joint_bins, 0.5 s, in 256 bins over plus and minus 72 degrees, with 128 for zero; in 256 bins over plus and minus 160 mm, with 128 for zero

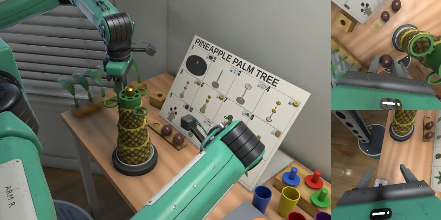R joints 98 106 -93 112 -58 98 -95, 325 -513 164, -14 51 -85, 97 26 0, 83. L joints 102 -2 -90 99 101 -87 -130, 416 -155 182, 1 0 -100, -78 -63 0, 37. Torso joints 565. Camera -1 -835 727, 52 60 -61, 76 -65 0

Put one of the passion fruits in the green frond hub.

128 128 128 128 128 128 128 192 141 116 141 123 141 120 139 84 128
